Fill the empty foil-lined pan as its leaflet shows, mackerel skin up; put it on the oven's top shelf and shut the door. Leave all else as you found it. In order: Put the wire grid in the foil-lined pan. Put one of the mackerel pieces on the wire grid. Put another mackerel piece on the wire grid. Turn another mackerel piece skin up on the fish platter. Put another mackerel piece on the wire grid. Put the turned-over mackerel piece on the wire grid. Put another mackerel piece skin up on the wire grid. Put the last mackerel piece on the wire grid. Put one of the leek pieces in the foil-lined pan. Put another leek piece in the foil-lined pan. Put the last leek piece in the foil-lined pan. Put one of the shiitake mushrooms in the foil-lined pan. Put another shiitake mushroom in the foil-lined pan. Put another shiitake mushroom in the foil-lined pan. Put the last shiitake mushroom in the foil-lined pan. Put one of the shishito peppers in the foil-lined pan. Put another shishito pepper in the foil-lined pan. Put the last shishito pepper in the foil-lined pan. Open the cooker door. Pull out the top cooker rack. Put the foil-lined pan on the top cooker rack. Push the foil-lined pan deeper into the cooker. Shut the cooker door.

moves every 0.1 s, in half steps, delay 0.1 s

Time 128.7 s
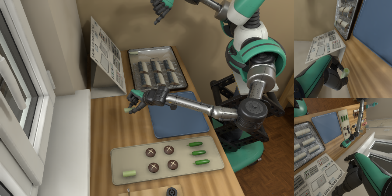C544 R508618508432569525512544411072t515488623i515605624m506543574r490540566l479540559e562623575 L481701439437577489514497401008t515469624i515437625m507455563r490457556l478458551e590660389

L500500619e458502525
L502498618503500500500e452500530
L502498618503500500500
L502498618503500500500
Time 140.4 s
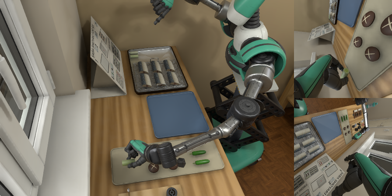C544 R508618508432569525512544411072t515488623i515605624m506543574r490540566l479540559e562623575 L483703373437576487514494401007t515469624i515437625m507456566r490460559l479460553e586660392

L500492613m500500497r500499498l500499499
L499498615504500502500
L499498615504502502500
L499498615t501492498m500499499r499499499l500499499
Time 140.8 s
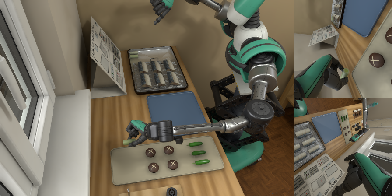C544 R508618508432569525512544411072t515488623i515605624m506543574r490540566l479540559e562623575 L483701395437577487515496401007t515469624i515437625m507456563r490458557l479459552e596659387

L500498613503502500500
L500500613504500502500
L500500613e487496504
L500500613503500500500
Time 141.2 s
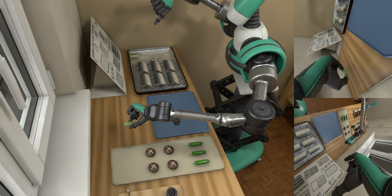C544 R508618508432569525512544411072t515488623i515605624m506543574r490540566l479540559e562623575 L483701418437576489514497401008t515469624i515437625m507455562r490458556l478459551e597659387

L500496613503502500500
L500498613503502500500
L500498613
L500500613503500500500
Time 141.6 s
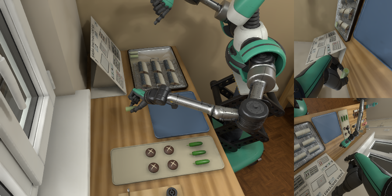C544 R508618508432569525512544411072t515488623i515605624m506543574r490540566l479540559e562623575 L483701438437577490514498401008t515469624i515437625m507455562r490458556l478459551e592660389

L500498613504500502500e455498525
L500498613
L500498613503500500500
L502502615
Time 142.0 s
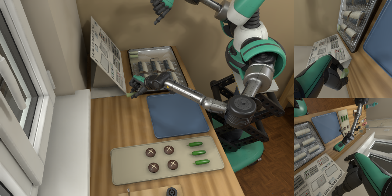C544 R508618508432569525512544411072t515488623i515605624m506543574r490540566l479540559e562623575 L483701464436576491514500401008t515469624i515437625m507455562r490458556l478459551e583660393

L500500613503500500500
L500498613
L502498612504502502500
L502498612e448504558
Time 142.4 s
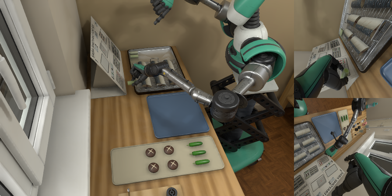C544 R508618508432569525512544411072t515488623i515605624m506543574r490540566l479540559e562623575 L483701487437577492514501401008t515469624i515437625m507455562r490458556l478459551e572662403

L502500612e447504567
L500498613501500501500e450504573
L502500612503500500500e454508577
L502498612e458508582
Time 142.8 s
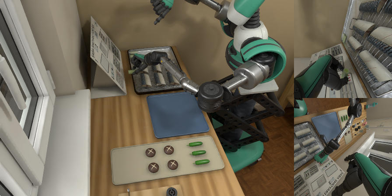C544 R508618508432569525512544411072t515488623i515605624m506543574r490540566l479540559e562623575 L483701507436577493514503401008t515469624i515437625m507455562r490458556l478459551e561663416

L502500612503500500500e462508586
L502500612e466508590
L502500612503500503500e472506594
L502498612e478506598
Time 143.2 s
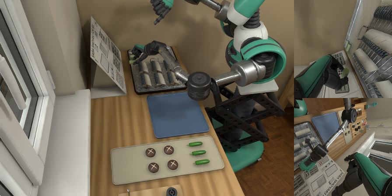C544 R508618508432569525512544411072t515488623i515605624m506543574r490540566l479540559e562623575 L483701533437577494514504401008t515469624i515437625m507455562r490458556l478459551e553664433

L500498613e487502601
L502506606503500500500e493502599
L502526579
L501542548
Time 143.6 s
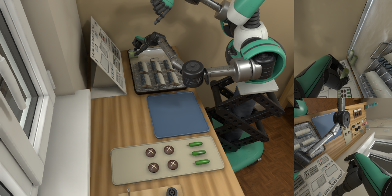C544 R508618508432569525512544411072t515488623i515605624m506543574r490540566l479540559e562623575 L484702555436577495515506401008t515469624i515437625m507455562r490458556l478459551e550665454

L499536520
hold
hold
hold
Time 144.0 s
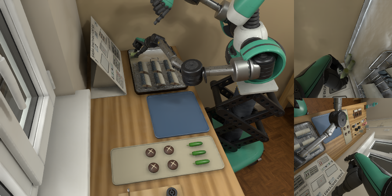C544 R508618508432569525512544411072t515488623i515605624m506543574r490540566l479540559e562623575 L483707559436577495514506401008t515469624i515437625m507455562r490458556l478459551e551668461

hold
hold
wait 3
L501518499501502501500
L503534497
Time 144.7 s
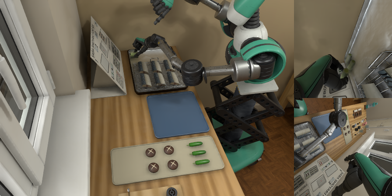C544 R508618508432569525512544411072t515488623i515605624m506543574r490540566l479540559e562623575 L483707559436577496514506401008t515469624i515437625m507455562r490458556l478459551e551668460

L502540496
L499530499
L500528500
L501524501t501494498i501506498
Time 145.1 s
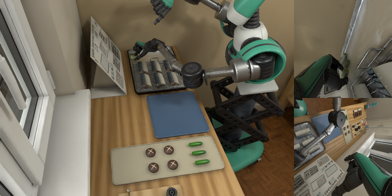C544 R508618508432569525512544411072t515488623i515605624m506543574r490540566l479540559e562623575 L484714559436576497514507401008t515469624i515437625m507455562r490458556l478459551e551672460

L503516500t500498500i500502500
Lt500501500i500499500
Lt500501500i500499500
Lt500502500i500498500
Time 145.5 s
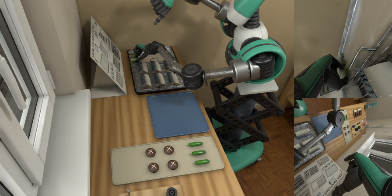C544 R508618508432569525512544411072t515488623i515605624m506543574r490540566l479540559e562623575 L484718559435576497513507401010t515470624i515436625m507455562r490458556l478459551e552673460

Lt500502500i500498500
Lt500502500
Lt500502500i500499500m500501504r500502502l500501502
L500496500t500502500i500499500m500502507r500502506l501502505
